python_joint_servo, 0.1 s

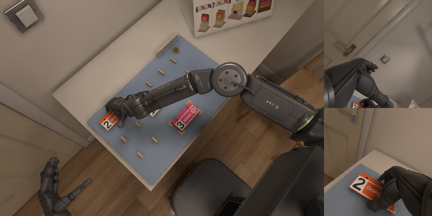R joints 95 -3 -127 61 73 -33 92, 642 99 28, 0 30 -95, 100 0 0, 35, tips 12 6 105, 12 71 105, 5 37 62, -8 34 56, -18 33 50. L joints 10 57 17 115 102 -42 63, 506 291 340, 25 -97 1, -97 -25 1, 81, tips 13 10 103, 18 -89 104, 3 -89 105, -11 -90 102, -24 -88 86. Torso joints 697. Camera 342 179 868, 20 -26 -94, -74 -67 3
right.servo_j([1.657, -0.059, -2.218, 1.062, 1.272, -0.576, 1.610])
right.gripper.move(0.035)
right.move_thumb(0.012, 0.006, 0.105)
right.move_index(0.012, 0.071, 0.105)
right.move_middle(0.005, 0.037, 0.062)
right.move_ring(-0.008, 0.034, 0.056)
right.move_little(-0.018, 0.033, 0.050)
left.servo_j([0.177, 0.990, 0.298, 2.012, 1.784, -0.739, 1.098])
left.gripper.move(0.081)
left.move_thumb(0.013, 0.010, 0.103)
left.move_index(0.018, -0.089, 0.104)
left.move_middle(0.003, -0.089, 0.105)
left.move_ring(-0.011, -0.090, 0.102)
left.move_little(-0.024, -0.088, 0.086)
torso.move(0.697)

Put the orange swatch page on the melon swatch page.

right.gripper.move(0.032)
right.move_thumb(0.012, 0.008, 0.105)
right.move_index(0.013, 0.067, 0.105)
right.move_middle(0.005, 0.037, 0.061)
right.move_ring(-0.008, 0.034, 0.055)
right.move_little(-0.018, 0.033, 0.049)
